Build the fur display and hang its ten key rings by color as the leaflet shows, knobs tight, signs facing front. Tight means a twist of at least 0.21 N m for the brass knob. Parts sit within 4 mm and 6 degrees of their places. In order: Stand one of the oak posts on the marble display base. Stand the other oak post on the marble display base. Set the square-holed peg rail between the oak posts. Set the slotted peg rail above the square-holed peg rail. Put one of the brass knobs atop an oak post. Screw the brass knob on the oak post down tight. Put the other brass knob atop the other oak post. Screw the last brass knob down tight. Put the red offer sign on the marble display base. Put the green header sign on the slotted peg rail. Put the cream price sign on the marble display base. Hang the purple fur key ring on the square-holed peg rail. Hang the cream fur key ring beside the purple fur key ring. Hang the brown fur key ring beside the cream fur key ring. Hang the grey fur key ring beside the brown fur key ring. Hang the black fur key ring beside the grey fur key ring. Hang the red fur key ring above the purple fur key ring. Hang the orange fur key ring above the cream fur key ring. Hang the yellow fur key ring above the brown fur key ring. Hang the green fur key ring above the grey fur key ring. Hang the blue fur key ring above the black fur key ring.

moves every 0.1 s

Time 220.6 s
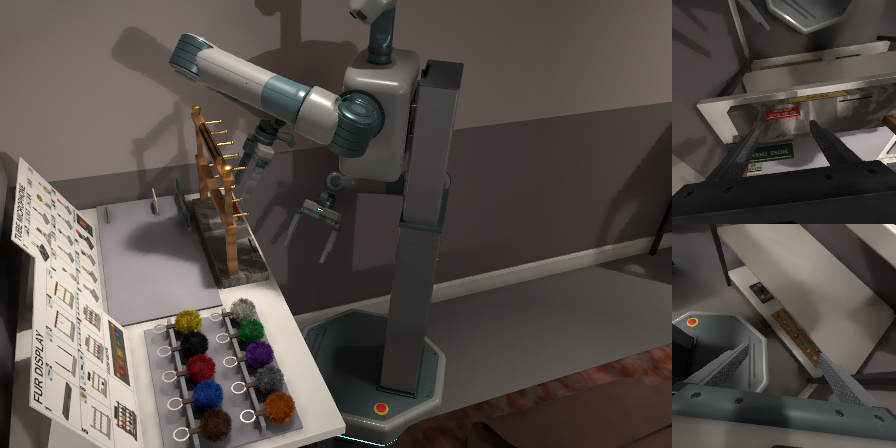C533 R485798662464580452411486544128e594739699 L436730652461591483538499407094e417618615

L510416499495496496500
L509414497495492494500
L508413496494488493500
L507413495494484493500
L505412494493482493500e518454474
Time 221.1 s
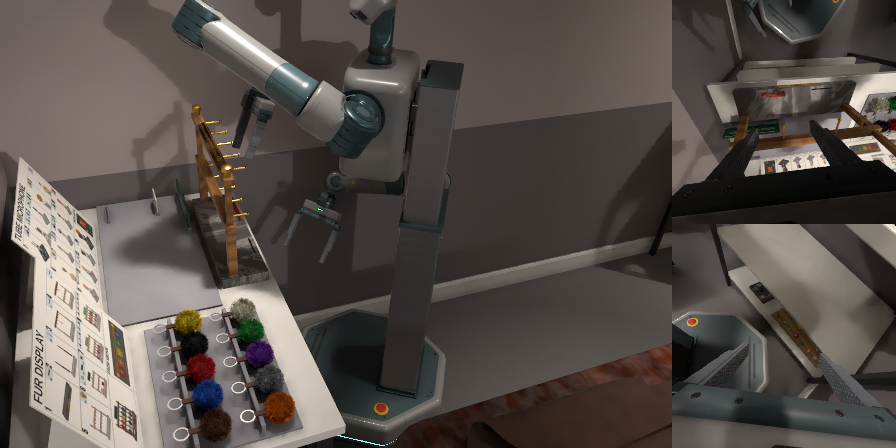C533 R485798662464580452411486544128e594739699 L438697651471592473549490414094e424595605

L501414494493480493500e518459476
L494416493493479493500e517465478
L484424493494478494500e514473480
L473434492494479495500
L461448492494479497500
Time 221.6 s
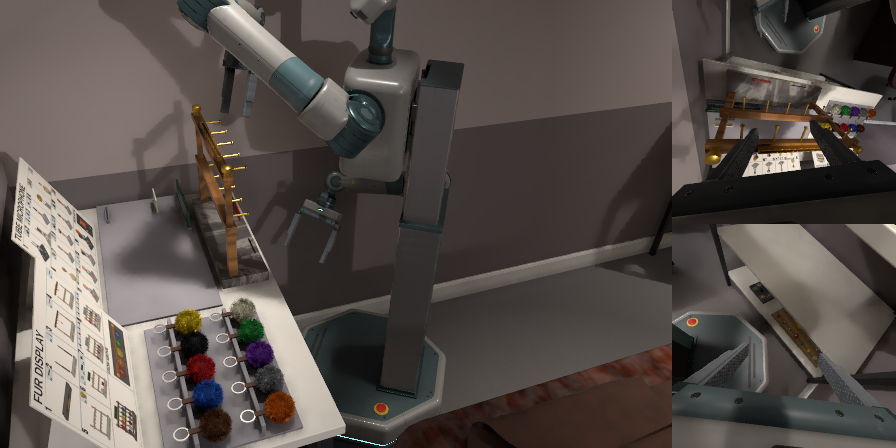C533 R485798662464580452411486544128e594739699 L433667649488591459570479432094e430581596

L449461491495479498500
L437476490496478500500e493509498
L428489489496477502500e489516502
L421502489498475504500e485523507
L418512490499475505500e483529510
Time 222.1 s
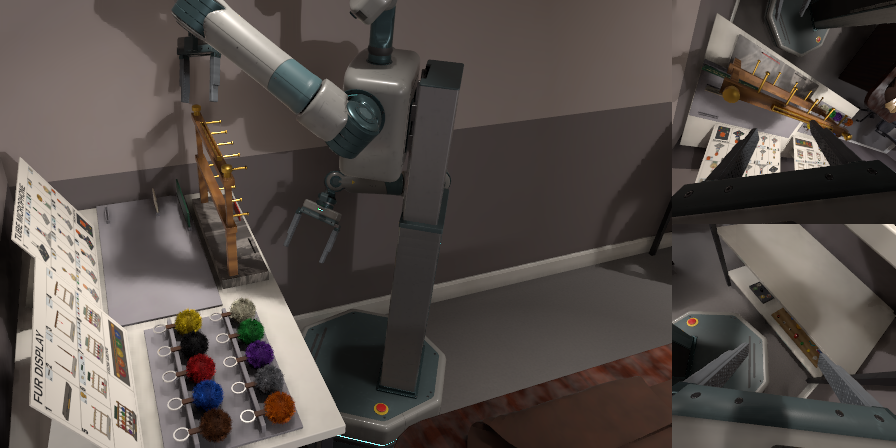C533 R485798662464580453411486544128e594739699 L408660645502589454587476458094e427584595

L418521491501475507500e481534512
L418527493503475508500e481538513
L421532496505475509500e482541514
L423538499508476510500e482544515
L430544503509478511500
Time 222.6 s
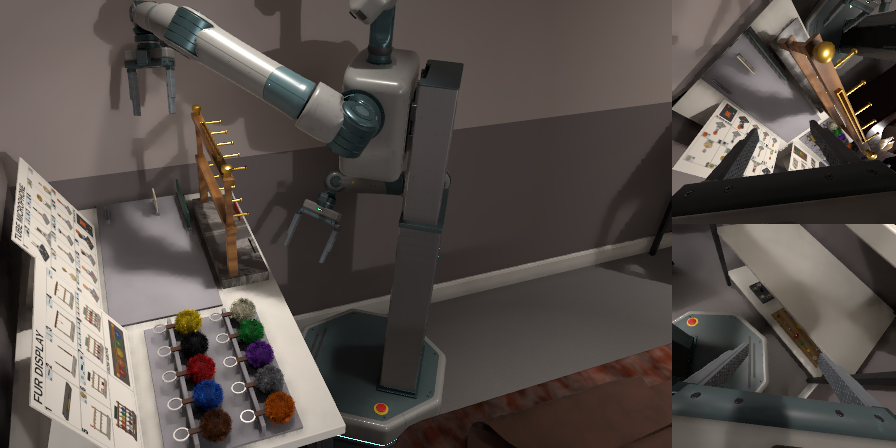C533 R485798662464580453411486544128e594739699 L379669644509591460598484486094e420599600

L439549509510480510500
L452553514510481510500
L467558521511482509500
L485561528512483509500e490533502
L503564534513483508500e491525496
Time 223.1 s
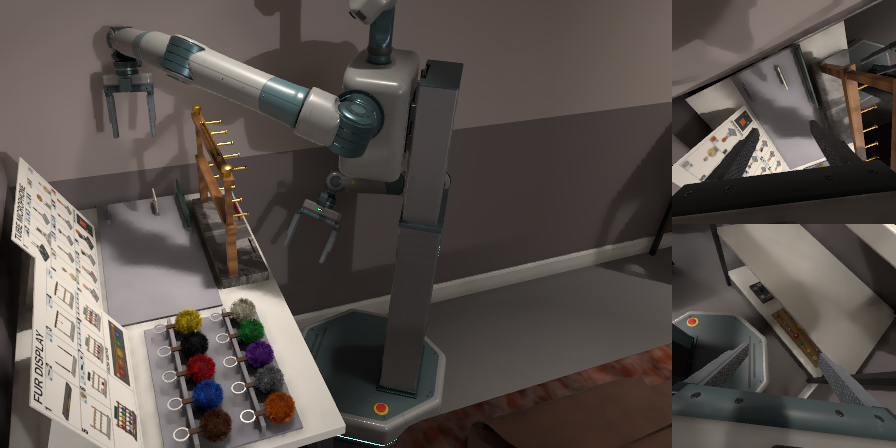C533 R485798662464580453411486544128e594739699 L361692651506597476599497513094e415616605

L519565539513483507500e493519491
L531566542514483506500e493517489
L538566543513484505500
L540566542512486504500
L539567539510490503500
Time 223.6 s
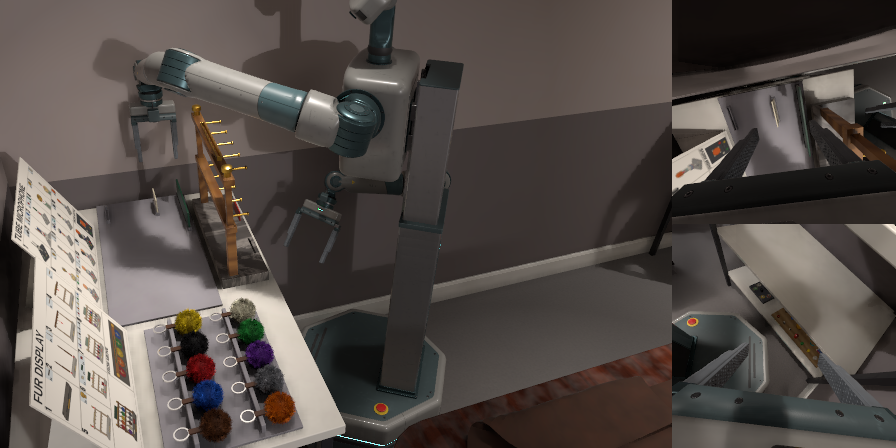C533 R485798662464580452411486544128e594739699 L373719668502600493594501534094e412623602

L536567534508494503500e498530510
L529560527506498502500e499530514
L519547517e500526511
L511531509e500520507
L505517503e500513503
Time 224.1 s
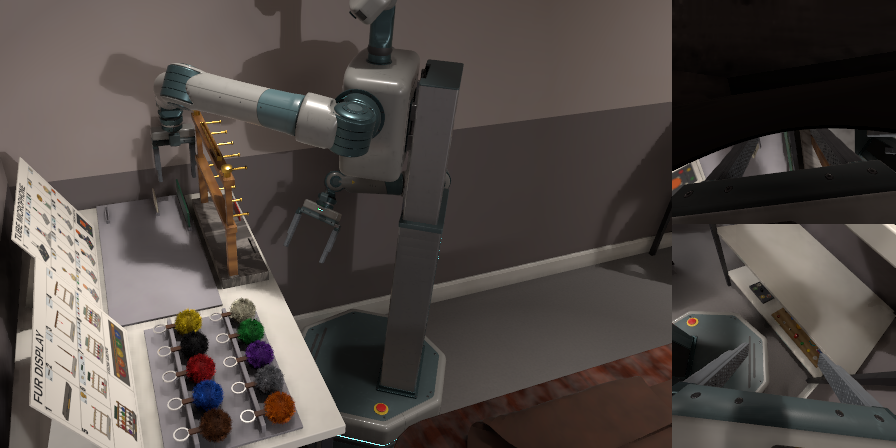C533 R485798662464580452411486544128e594739699 L381739677500600499593501537094e412634607

Le500506503
hold
hold
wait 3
L501499499501500500460
L501499499501500500460
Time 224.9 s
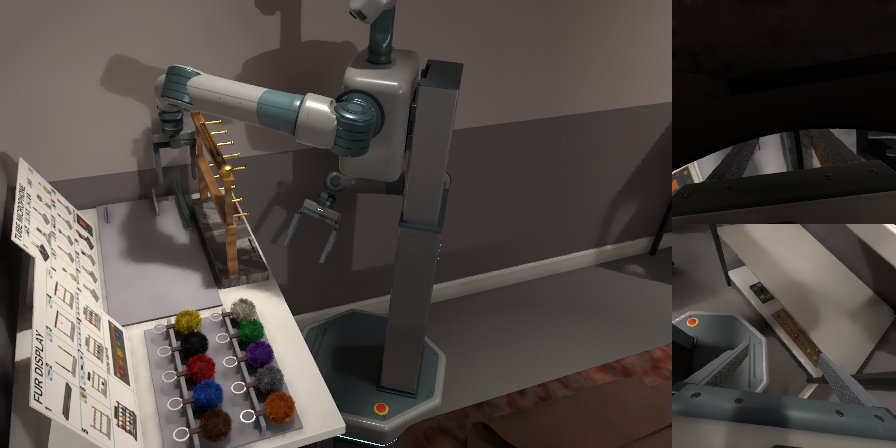C533 R485798662464580452411486544128e594739699 L382740677500600499593501537087e412635607

L501499499500500500460
L501499499500500500468
hold
hold
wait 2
L501502499
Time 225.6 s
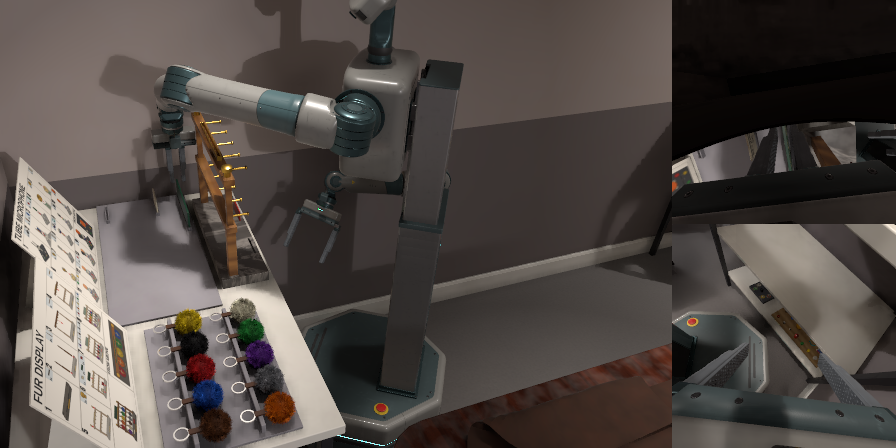C533 R485798662464580452411486544128e594739699 L382740677500600500593500537024e412635607

L501507499
L501514499
L501520499
L500521499501500500500
L500518499
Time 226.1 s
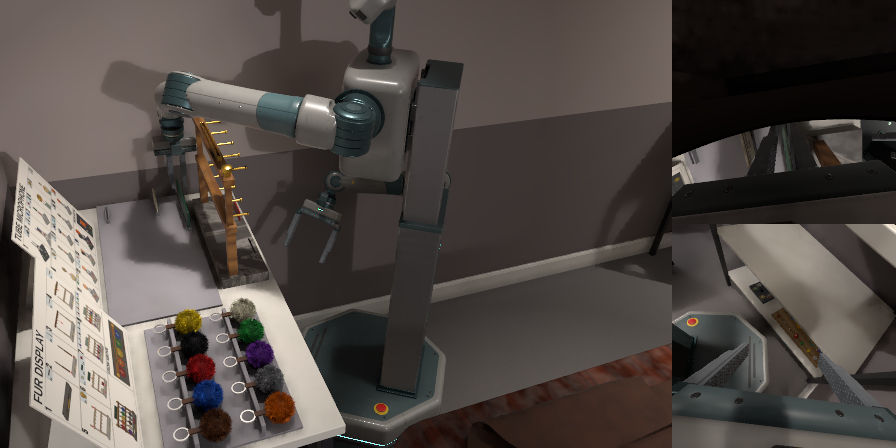C533 R485798662464580452411486544128e594739699 L382746677500600500593500537024e411639607

L500513499
L501507499
hold
hold
hold
hold
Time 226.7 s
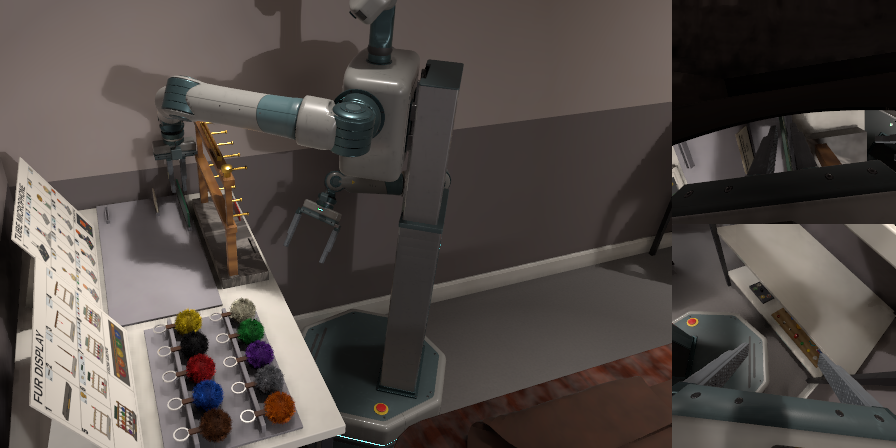C533 R485798662464580452411486544128e594739699 L382749677500600500593500537024e411642607

L501499499500500500476
hold
hold
hold
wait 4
L501495500
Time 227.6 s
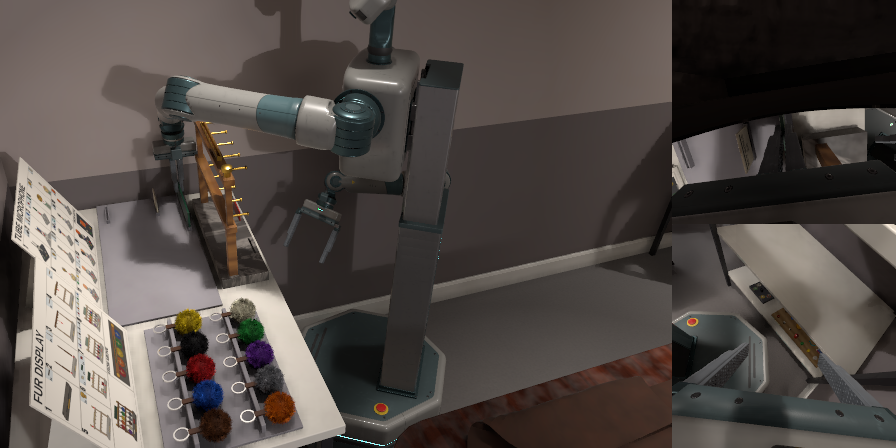C533 R485798662464580452411486544128e594739699 L382749677500600500593500537005e411642607

L501488500e501491501
L500477496
L498466488501501499500
L495458474503502498500
L492455457507503495500e490474442
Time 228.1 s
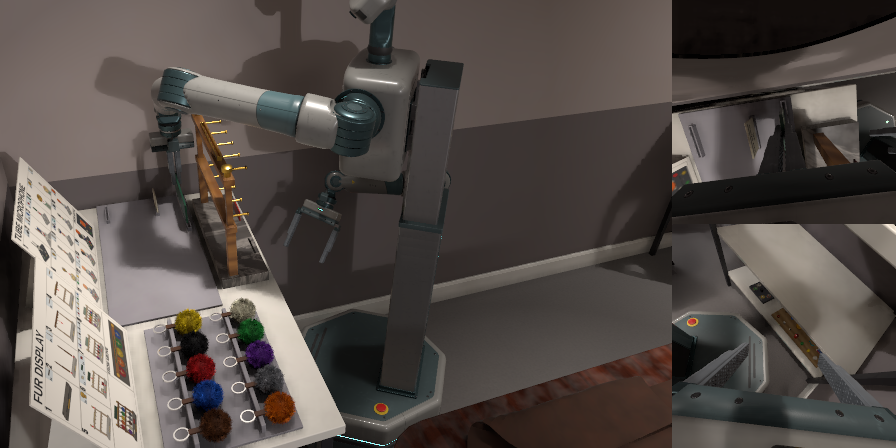C533 R485798662464580452411486544128e594739699 L381739673501600502593499536005e411635603

L488457443511505492500e490481420
L487460435515507488500e492495408
L487464431519509486500e496508403
L487466429521510484500e502520404
L486467430523510484500e506527414
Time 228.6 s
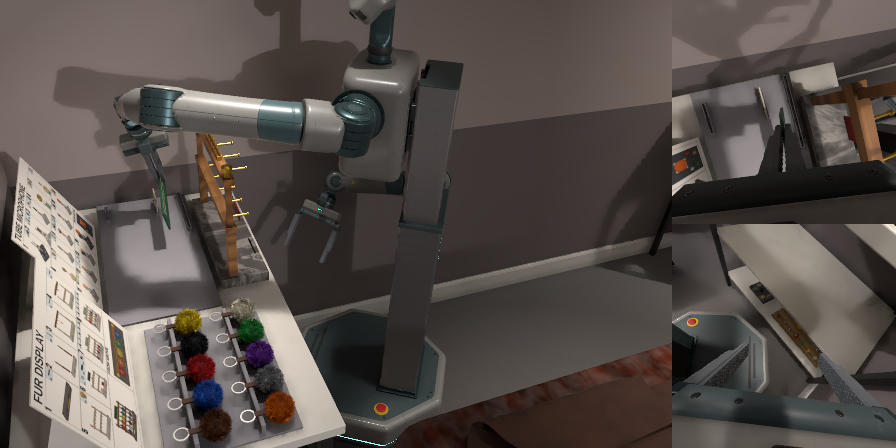C533 R485798661464580452411486544128e594739699 L376724647518595524595477523005e408632568

L484466432522510484500e509527431
L481464441520509485500e508522455
L478463454516508488500
L477463474512506491500
L476464496509505493500
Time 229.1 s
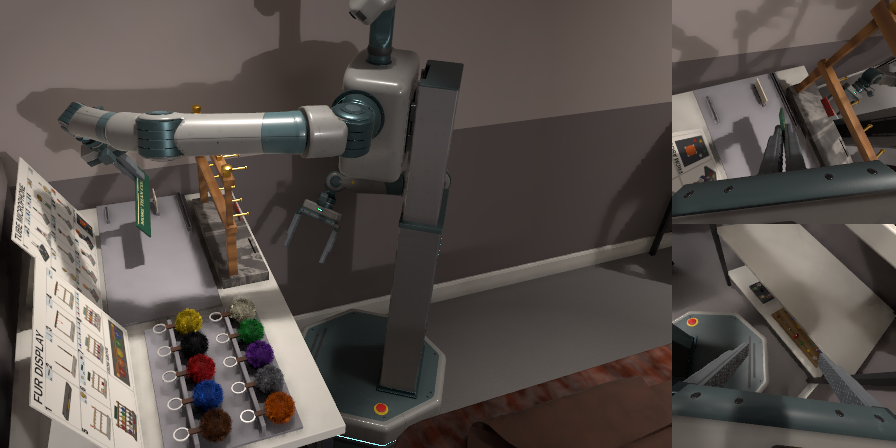C533 R485798661464580453411486544128e594739699 L367711627537582543590457505005e411640550

L476466519506504495500
L477469538
L482470549500502499500
L489468553497500501500
L500465547494499503500e500477549
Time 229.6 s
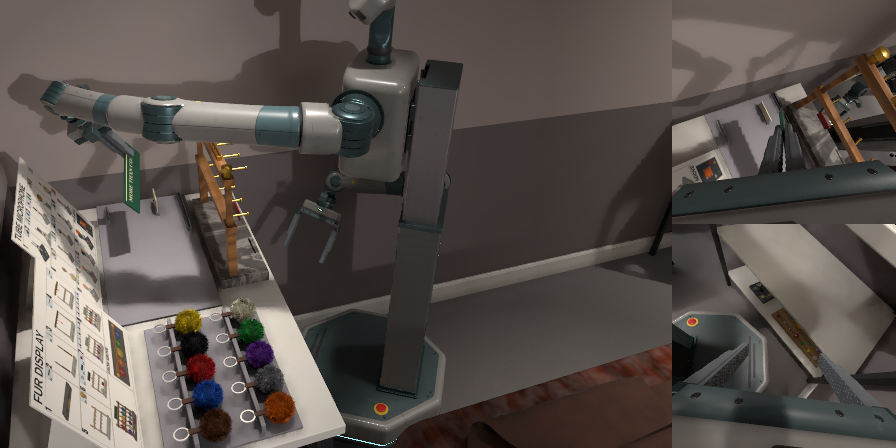C533 R485798661464580453411486544128e594739699 L359699642541580544589454501005e407640572

L511461538492497505500e503464521
L522458525489496507500
L534455513486495509500
L543453502483494511500
L551451492479492513500e520428473
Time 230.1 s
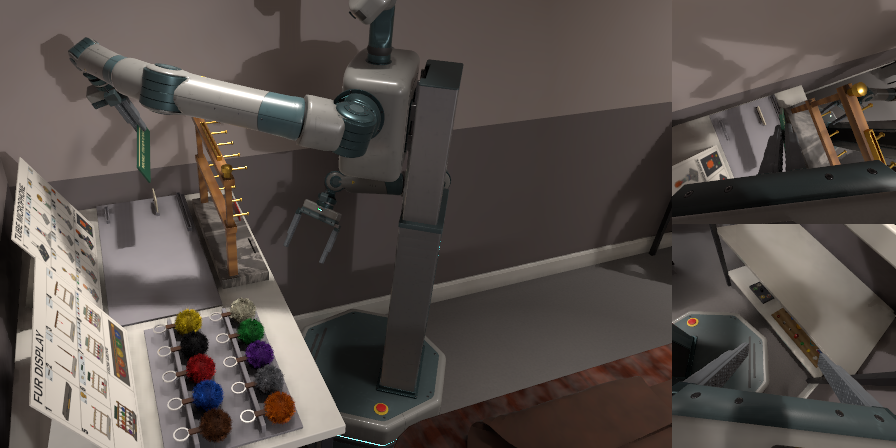C533 R485798661464580453411486544128e594739699 L369682650529590531593465513005e410622571

L557451485477491515500e526423478
L561451479476491515500e532422485
L564453476476491515500e535426491
L565454474478492513500e537432494
L564460474481493511500e536441496
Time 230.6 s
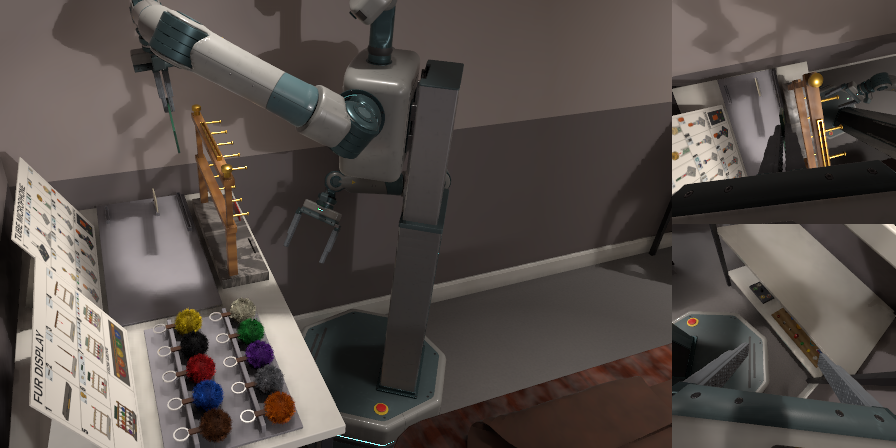C533 R485798661464580452411486544128e594739699 L393664643508600504594491532005e422592564

L560469477486495507500e531454494
L551482481490496504500e523469493
L536496487e513484495
L522505492
L511506496
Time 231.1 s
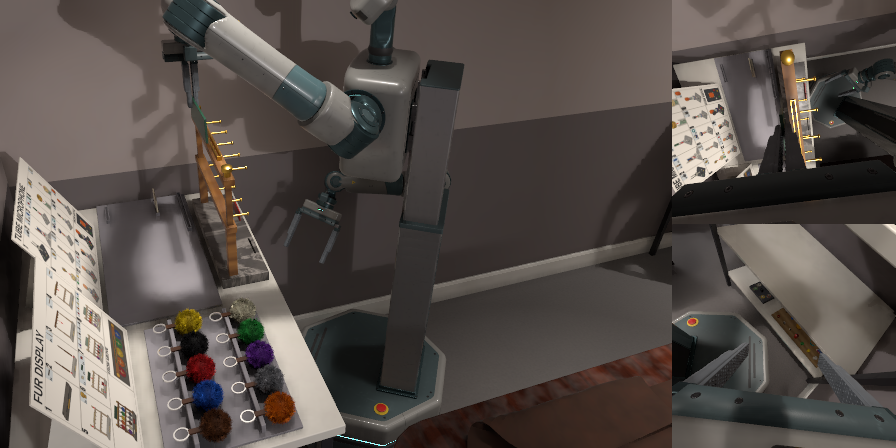C533 R485798661464580453411486544128e594739699 L409659637502600493593500536005e431579561

hold
hold
hold
hold
hold
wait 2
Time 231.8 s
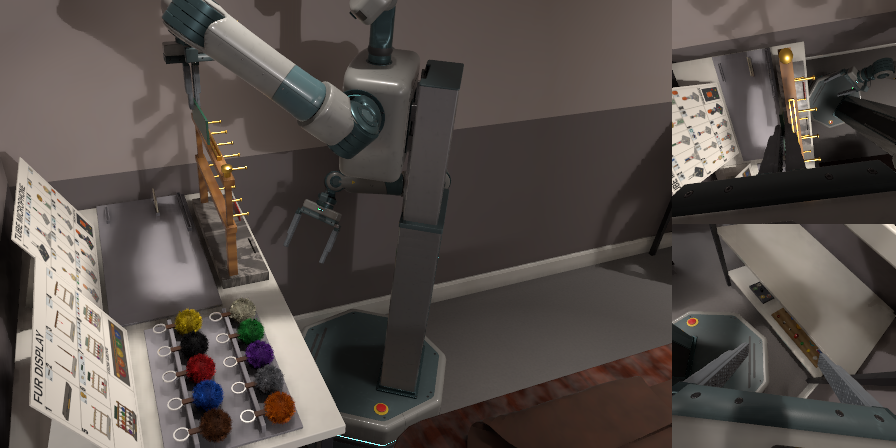C533 R485798661464580453411486544128e594739699 L410660637503600493593500536005e431579561

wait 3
L507501502
L513504503
L517506505
L518507505
L514508504
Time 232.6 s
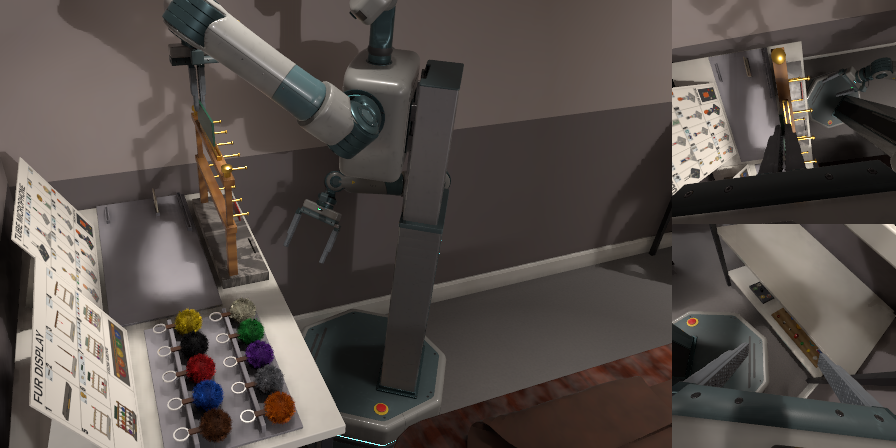C533 R485798661464580453411486544128e594739699 L413662638503600493593500536005e431579562

L509509502
L504510500
L502509500500500499500
L501506500
hold
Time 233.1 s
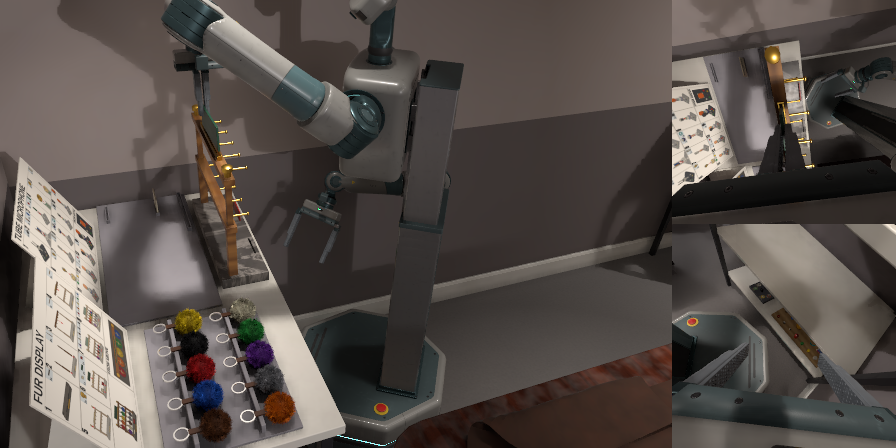C533 R485798661464580453411486544128e594739699 L415666639503600493593499536005e430580562

hold
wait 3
L501499501
L500499503
L499499505
L499499506
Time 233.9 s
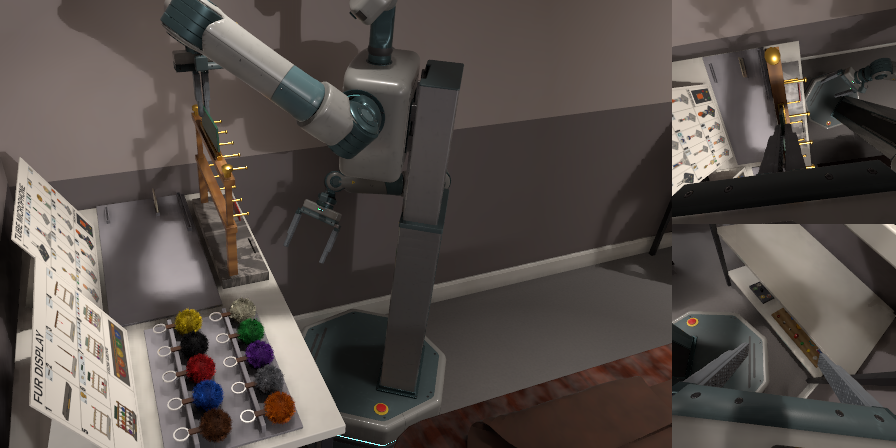C533 R485798661464580453411486544128e594739699 L415666639504600493593499536005e430581563

L499500505500500501500
L500500503501500501500
L501500501502500501500
L502500500503500501500
L502501499504500501500e502499491
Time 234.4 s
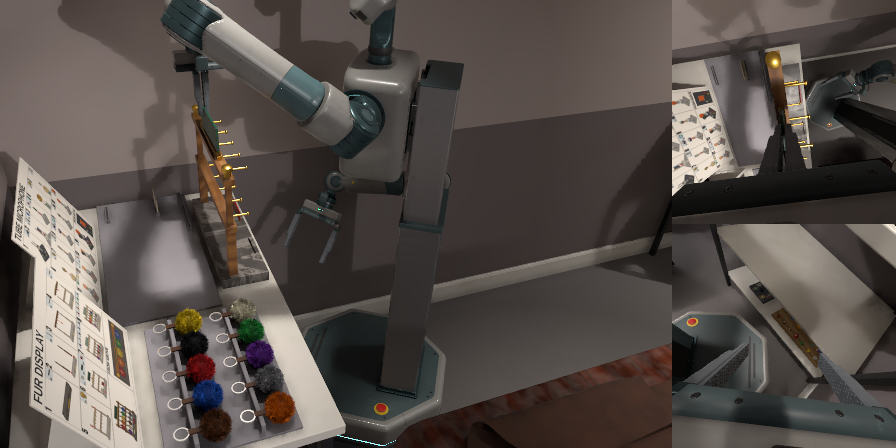C533 R485798661464580453411486544128e594739699 L415666640503600494593500536005e429581563

L501501499504500502500
L501501499504500502500
L502501499504500502500
L502503499
L502505498
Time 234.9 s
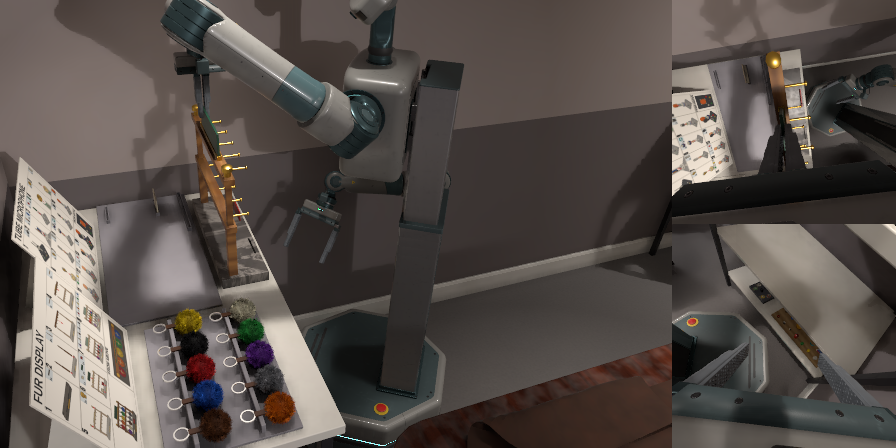C533 R485798661464580453411486544128e594739699 L415667640500600500593500536005e430581559

hold
hold
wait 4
L502500500
hold
hold
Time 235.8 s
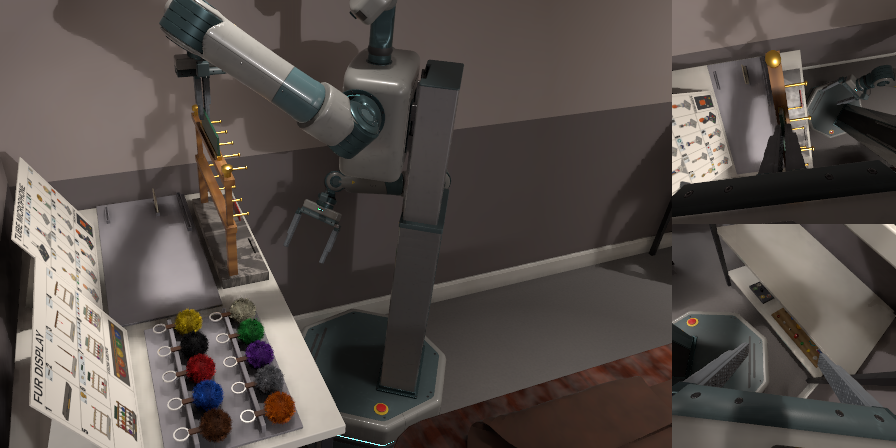C533 R485798661464580453411486544128e594739699 L415668640500600501593500536005e430581558

L501501499500501500519
hold
hold
L501499500
L502496500
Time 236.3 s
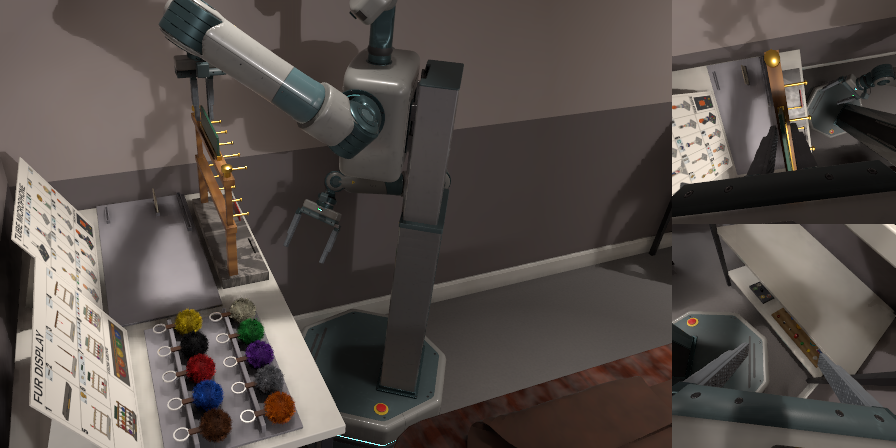C533 R485798661464580453411486544128e594739699 L415669639500600501593500536024e430582558

L502492500
L501484500
L501475500
L501472500
L501475500
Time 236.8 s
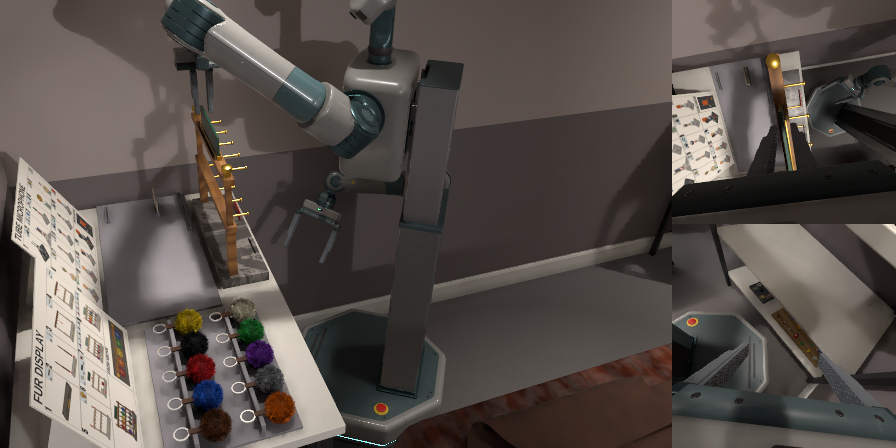C533 R485798661464580453411486544128e594739699 L415663639500600501593500536024e432580557

L501482500e506492501
L501489500
hold
hold
hold
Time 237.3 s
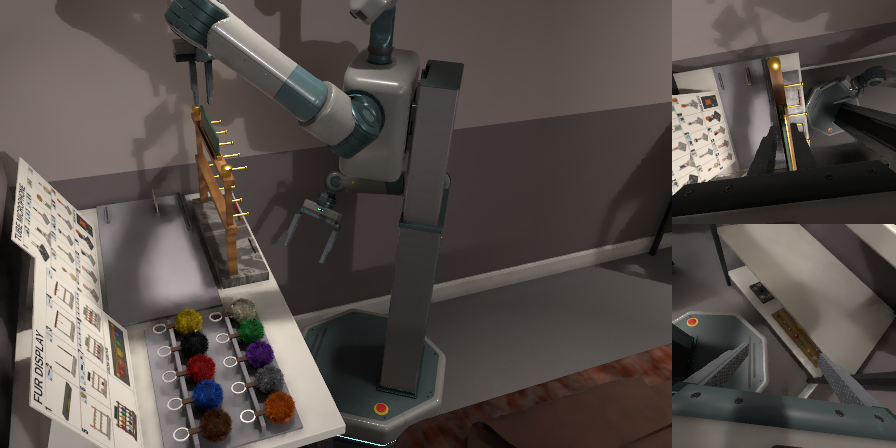C533 R485798661464580453411486544128e594739699 L415658640500600501593500536024e433578557

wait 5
R501498500 L501497500
R501494500e500495499 L501493500e499495502
R501487500e500488499 L501487500e499489502
R501480500e499480499 L501479500e499481502
R501473500e499475500 L502472500e499475501
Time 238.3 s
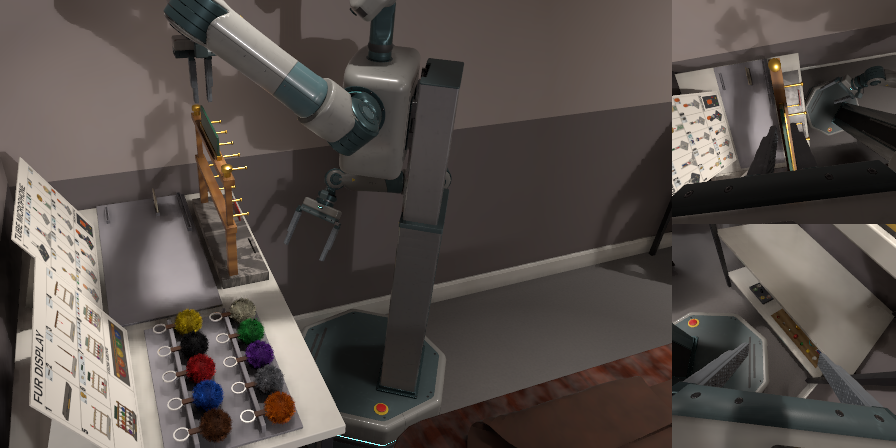C533 R485795661464580453411486544128e594736698 L415655640500600501593500536024e433575557

R501466500e499472500 L502466500e500471501
R501465500e499471501 L502465500e500470501
R501467500e499471501 L501467500e500470501
R501469499e499471500 L501469500e500471501
R500470499e499472500 L501470500e499472501
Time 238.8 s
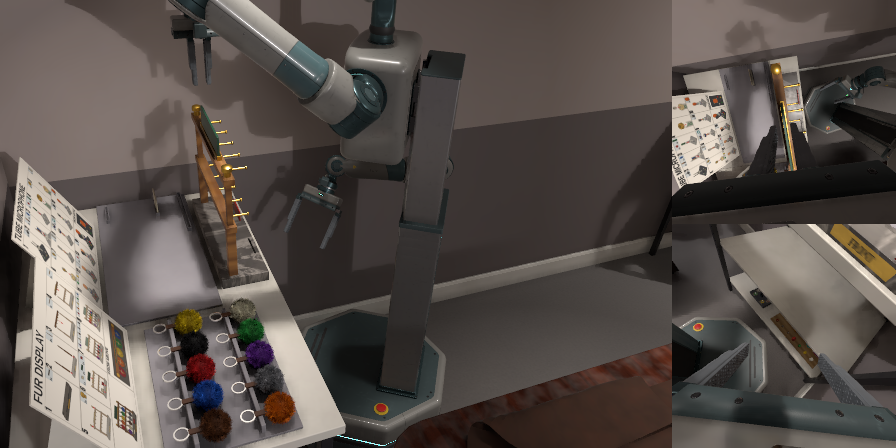C533 R485783662464580453411486544128e594725699 L415642640500600501593500536024e434563557

R500470500e499472500 L501470500e499472501
R500472500e499472500 L501471499e499472501
R501472500e499472500 L501471499e499472501
R501472500e499472500 L501472499e499472501
R501470500e499472500 L501470500e499472501
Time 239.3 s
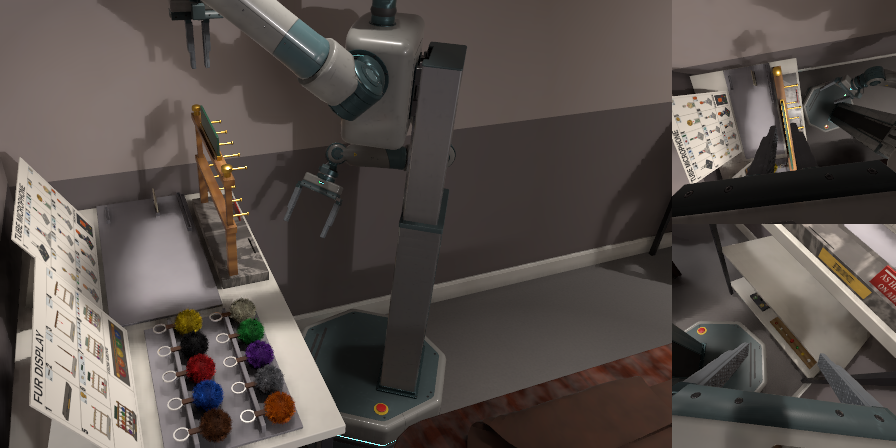C533 R485771661464580453411486544128e594713699 L415631640500600501593500536024e434552557

R501471500e499472500 L502471500e499472501
R501470500e499472500 L502470500e499472501
R501471500e499472500 L502471500e499472501
R501471500e499472500 L501471500e499472501
R501474500e499472500 L501474500e498473501
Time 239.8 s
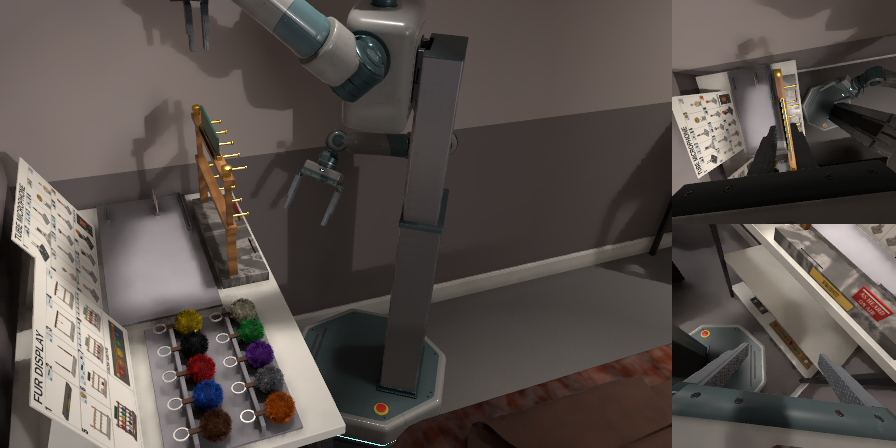C533 R485760661464580453411486544128e594702698 L415620640500600501593500536024e434540557

R501480500e499474500 L501479500e498476501
R501487500e499482500 Le498484501
hold
hold
hold
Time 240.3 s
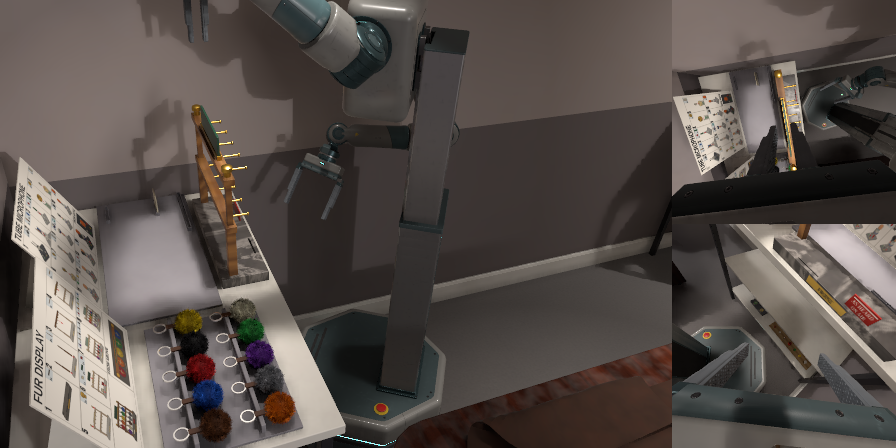C533 R485755662464580453411486544128e594695698 L415615640500600501593500536024e433534558

L496504502500502502500
L489511504499505506500
L475525510499512513500
L461536515498518519500e489509520
L448543521498524525500e487512524
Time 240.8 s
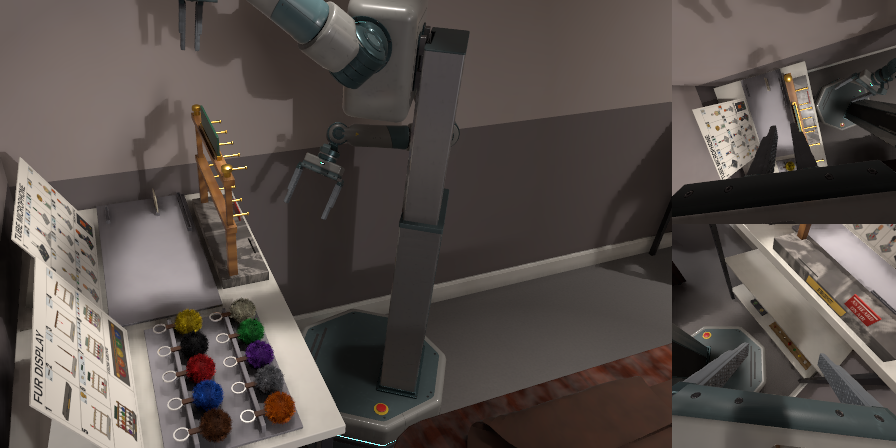C533 R485755661464580453411486544128e594695698 L406623643487599500596513523024e431536561

L440544525499528530500e486514525
L438541528500530532500e485517523
L438537530500530533500e484520520
L441533530501530532500e483524516
L443530529501529531500e481529512
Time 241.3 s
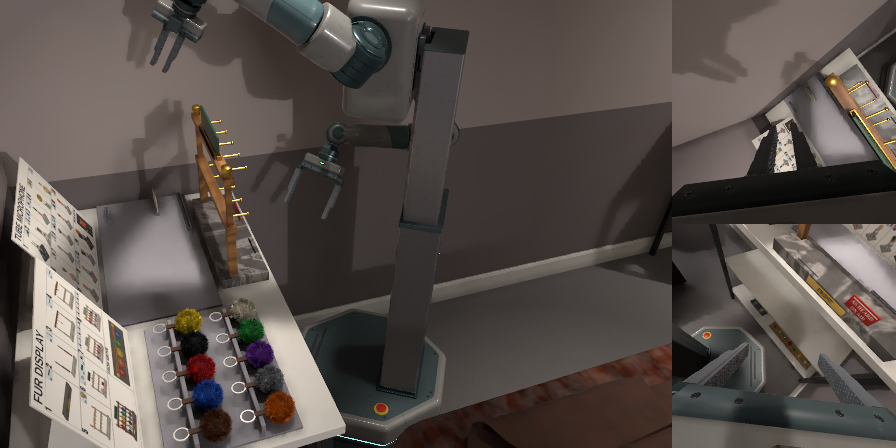C533 R485755662464580453411486544128e594695698 L384638652453588509587548490024e425543570

L447530527502528529500e475544500
L451531524502526528500e470558491
R500500499 L454534521502526527500e470566486
L457537518501526527500e473570483
L461542514500526526500e476580476
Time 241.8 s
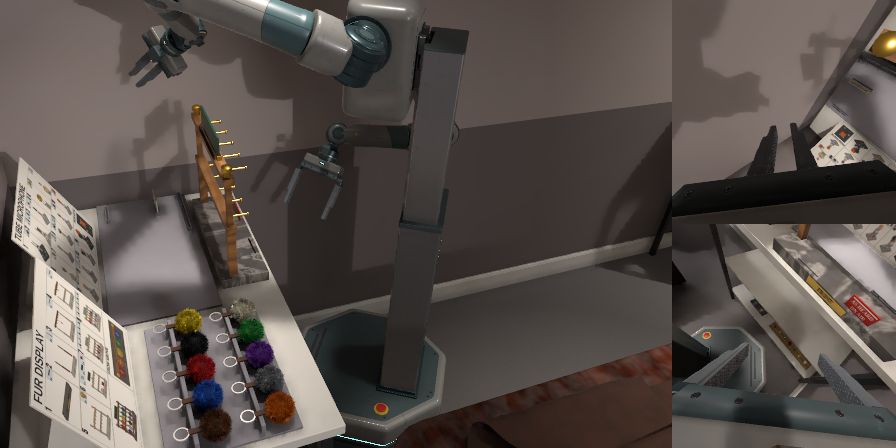C533 R485755661464580453411486544128e594695698 L362653662430563534551577462024e415563568

L466546511499526526500e480586472
L472552507497527525500
L477558503494529525500
L486565499491531525500
L494570497489532525500e501574477
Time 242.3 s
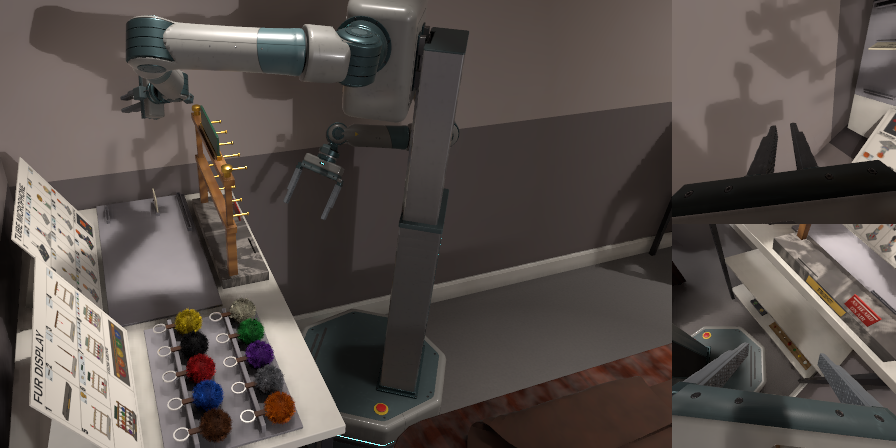C533 R485755661464580453411486544128e594695698 L351674665430543557506583444024e409593559

L503573495486533524500e505570478
R501499500 L511575493483533524500e508566481
L517574492481533524500e510562484
L521573491480533524500e512558486
L522570492479532525500e512553492
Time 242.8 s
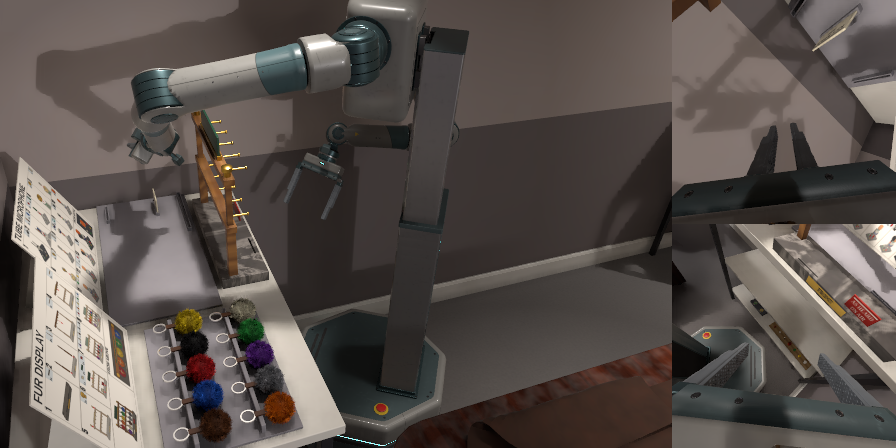C533 R485755661464580453411486544128e594695698 L355700664445539574459565436024e412619552

L523568493478532525500e513550495
L523566495478530526500e511545503
L521565496479529527500e508538513
L519563499480527527500e505532523
L516559502482525526500e506531526
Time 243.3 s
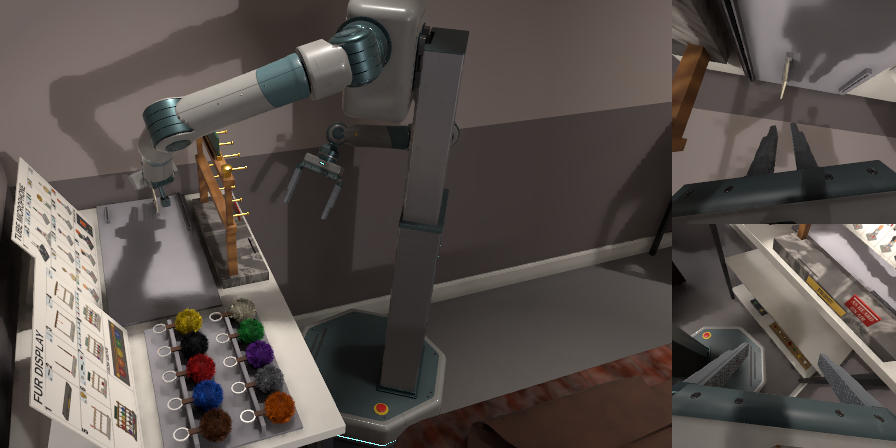C533 R485755661464580453411486544128e594695698 L363729662464546581416521450024e415635554

L512548504485520522500e506527524
L507536503489514516500e505521520
L504521502494508510500e503512514
Le501505508
hold
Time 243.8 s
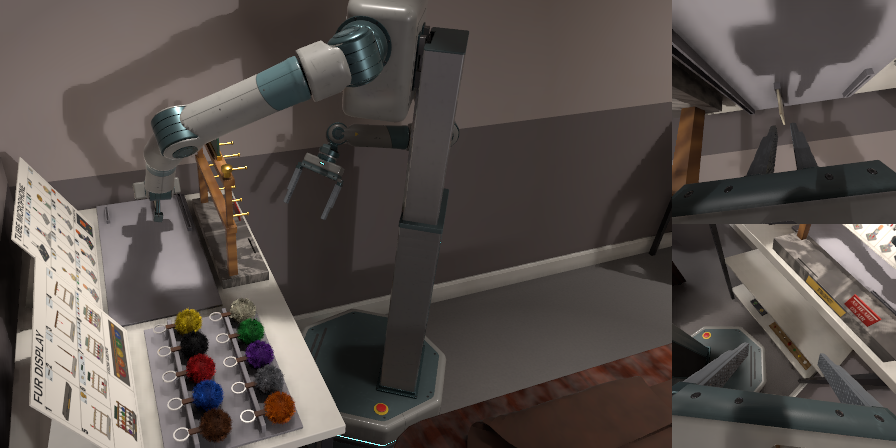C533 R485755661464580453411486544128e594695698 L365741663468550581407500463024e417643561

hold
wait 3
L501504501
L500510502500500499500
L501517502
L500520502e506516516
